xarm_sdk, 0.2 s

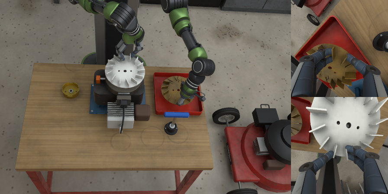R 410 57 254, 9 -15 -98, 33 -93 17, 28, tips 0 -22 144, 12 22 146, -12 24 146. L 520 341 80, -15 9 -98, 70 -69 -17, 28, tips 0 23 144, 12 -23 146, -12 -21 146. Base. Camera 1284 -2 1319, -53 10 -84, 3 99 10
right.set_servo_cartesian([409.7, 56.6, 254.2, 169.9, -2.0, 20.0])
right.set_gripper_position(189)
right.move_thumb(0.0, -21.7, 143.8)
right.move_index(11.5, 22.4, 145.9)
right.move_middle(-11.5, 24.3, 146.0)
left.set_servo_cartesian([519.8, 340.8, 80.1, -170.2, 2.1, 45.9])
left.set_gripper_position(189)
left.move_thumb(0.0, 22.8, 144.0)
left.move_index(11.5, -23.2, 146.0)
left.move_middle(-11.5, -21.4, 146.2)
base.move(0.0, 0.0, 0.0)

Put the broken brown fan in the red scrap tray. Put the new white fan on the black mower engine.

right.set_servo_cartesian([409.3, 56.3, 246.6, 170.1, -2.1, 20.2])
right.set_gripper_position(88)
right.move_thumb(0.0, 2.3, 133.8)
right.move_index(11.5, 1.0, 138.0)
right.move_middle(-11.5, 1.8, 138.1)
left.set_servo_cartesian([519.8, 340.7, 80.7, -170.1, 2.1, 45.9])
left.set_gripper_position(88)
left.move_thumb(0.0, -2.0, 133.0)
left.move_index(11.5, -0.3, 138.0)
left.move_middle(-11.5, -0.5, 138.2)
base.move(0.0, -0.1, 0.0)
